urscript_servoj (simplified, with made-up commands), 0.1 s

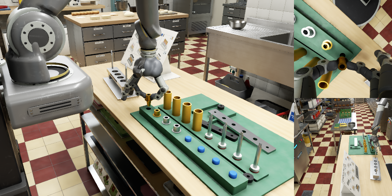R joints 4 36 27 126 -46 29 -79, 455 144 929, 0 0 -100, -58 81 0, 17, tips 0 -23 157, 30 96 176, 0 17 160, -30 96 176. Torso joints 869. Base. Camera -19 -650 1375, 46 78 -44, 86 -51 0
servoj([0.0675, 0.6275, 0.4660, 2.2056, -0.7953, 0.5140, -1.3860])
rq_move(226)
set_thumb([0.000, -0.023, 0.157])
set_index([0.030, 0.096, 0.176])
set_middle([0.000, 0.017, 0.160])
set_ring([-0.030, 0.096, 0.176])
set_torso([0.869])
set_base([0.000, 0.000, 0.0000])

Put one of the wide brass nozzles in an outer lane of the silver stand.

servoj([0.0852, 0.6025, 0.4953, 2.2066, -0.7787, 0.5448, -1.4143])
rq_move(251)
set_thumb([0.000, -0.017, 0.154])
set_index([0.030, 0.095, 0.176])
set_middle([0.000, 0.005, 0.154])
set_ring([-0.030, 0.095, 0.176])
set_base([0.000, 0.000, 0.0005])
